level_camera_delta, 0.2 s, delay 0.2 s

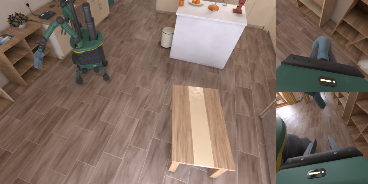R -1182 1407 2386, -20 57 -79, -97 0 25, 45. L -1315 1351 1779, -60 79 -12, -19 0 98, 27. Base. Camera 2103, 0 76 64, 100 0 0

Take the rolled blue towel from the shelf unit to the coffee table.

R501499499500500500500 L500500499500498501491 B454615630
